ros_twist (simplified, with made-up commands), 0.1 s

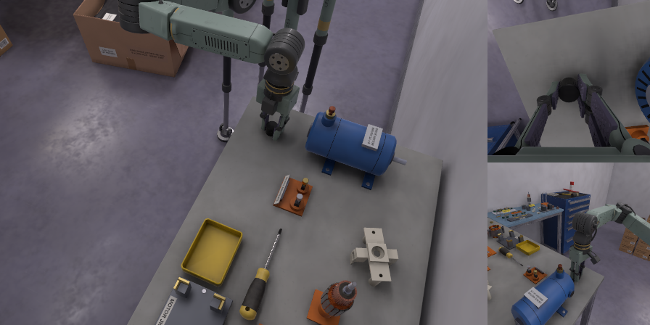R 481 366 22, 0 0 -100, -17 99 0, 28. Camera 985 681 768, -42 -33 -84, -66 75 4

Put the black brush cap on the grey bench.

twist: {linear: {x: 0.000, y: 0.000, z: 0.000}, angular: {x: 0.00, y: 0.00, z: 0.00}}
gripper: {position: 0.047}
